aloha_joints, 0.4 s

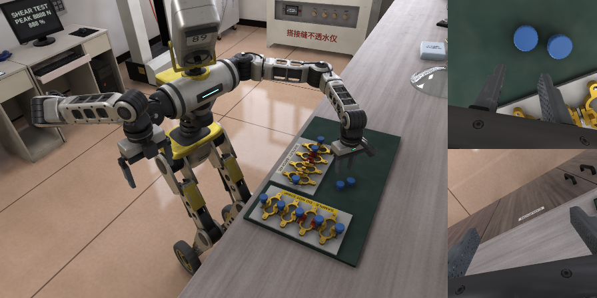R joints 13 115 13 117 -56 100 -150, 292 -362 297, 0 0 -100, 0 100 0, 110. L joints 85 37 -89 74 -93 87 14, 539 232 66, -1 0 -100, -38 -92 0, 40. Torso joints 361. Base. Camera 934 -608 881, -61 48 -63, 66 74 -8
[1.484, 0.652, -1.561, 1.288, -1.621, 1.517, 0.245, 0.36, 0.219, 2.009, 0.221, 2.049, -0.975, 1.743, -2.610, 1.00, 0.361, 0.000, 0.000, 0.000]

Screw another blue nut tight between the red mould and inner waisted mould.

[1.471, 0.518, -1.543, 1.053, -1.635, 1.510, 0.796, 0.36, 0.220, 2.009, 0.221, 2.049, -0.974, 1.743, -2.609, 1.00, 0.361, 0.000, 0.000, 0.000]
